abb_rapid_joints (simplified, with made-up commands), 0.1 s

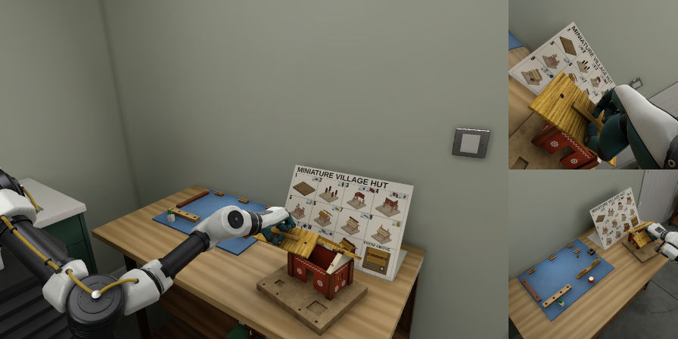R joints 9 59 93 25 -34 19, 556 -584 182, 46 -32 -83, 87 -3 50, 2, tips 17 33 106, 19 57 107, 7 44 68, -10 41 60, -21 40 54. Torso joints 322. Base. Camera -116 -1005 665, 74 58 -33, 60 -80 -5
MoveAbsJ [8.5,58.6,92.8,24.9,-33.8,19.5], v10, fine, tool0;
g_MoveTo 2.1;
Set_thumb [17.5,33.2,105.8];
Set_index [18.5,57.0,107.3];
Set_middle [6.7,43.7,67.6];
Set_ring [-9.8,41.4,60.0];
Set_little [-21.1,40.4,54.3];
Set_torso [322.0];
Set_base [0.0,0.0,0.0];

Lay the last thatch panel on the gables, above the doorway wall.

MoveAbsJ [10.0,56.4,83.1,16.5,-24.4,27.5], v400, fine, tool0;
g_MoveTo 0.6;
Set_thumb [16.9,34.3,105.5];
Set_index [18.8,54.6,106.3];
Set_middle [6.6,43.7,67.4];
Set_ring [-9.8,41.3,60.0];
Set_little [-20.8,40.4,53.9];
